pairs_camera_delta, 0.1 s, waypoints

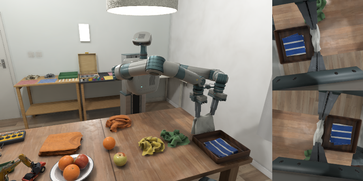R 437 177 1183, 11 93 35, 30 31 -90, 2. L 555 166 1218, -12 95 28, -30 -30 90, 2. Base. Camera 712, 0 -95 -32

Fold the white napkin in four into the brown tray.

R: position x=+11 y=+21 z=-31 rotation rx=+0.1 ry=-1.2 rz=-0.8 grip=-2 | L: position x=+11 y=+20 z=-31 rotation rx=-0.1 ry=-1.0 rz=-0.4 grip=-2 | base forward=+0 left=+0 turn_left=+0.0
